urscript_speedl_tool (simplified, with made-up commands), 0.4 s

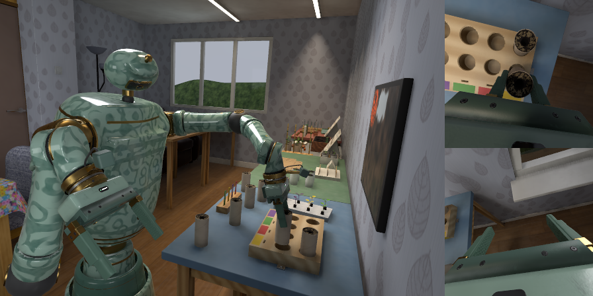R -132 260 410, 66 70 -26, -37 1 -93, 110. L 209 373 779, 28 95 -11, -39 0 -92, 44. Base. Camera 502, 1 20 98, 100 -5 0

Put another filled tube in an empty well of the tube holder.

right: speedl(in_tool([0.000, 0.000, 0.000, 0.00, 0.00, 0.00]), a=5)
right: rq_move(0)
left: speedl(in_tool([0.005, -0.002, 0.011, 0.00, 0.00, 0.00]), a=5)
left: rq_move(160)
set_base([0.000, 0.000, 0.000])
